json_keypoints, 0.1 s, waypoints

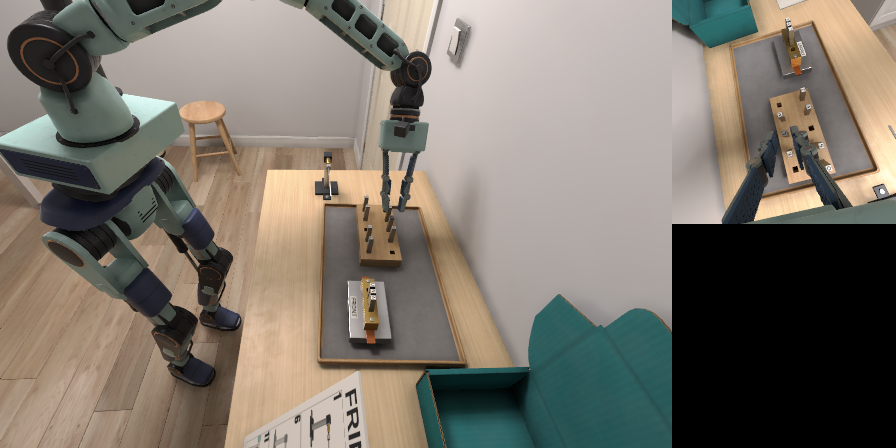R 660 103 115, 9 -43 -90, -97 -22 1, 25. Base. Camera 625 -472 586, -12 70 -71, 97 22 6
{"arm": {"points": [649.4, 155.3, 222.5, 682.4, 108.5, 114.7, 638.5, 98.4, 115.1]}, "base": [0.0, 0.0, 0.000]}

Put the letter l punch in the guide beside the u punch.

{"arm": {"points": [649.4, 154.7, 215.1, 682.5, 107.9, 107.3, 638.6, 97.9, 107.6]}, "base": [-0.2, -0.3, 0.000]}
